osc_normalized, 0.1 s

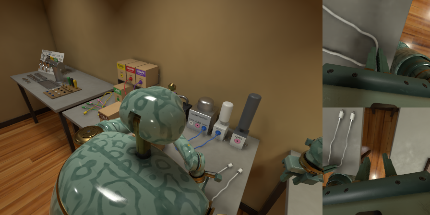R 493 -378 225, 25 9 -97, 35 -94 1, 30. L 357 -132 21, 1 -35 -94, -100 -4 0, 5. Base. Camera -96 -201 732, 70 50 -51, 60 -80 4

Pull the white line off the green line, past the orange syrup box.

[0.000, 0.000, 0.000, 0.000, 0.000, 0.000, 0.45, 0.000, 0.000, 0.000, 0.000, 0.000, 0.000, 0.53, 0.000, 0.000, 0.000]
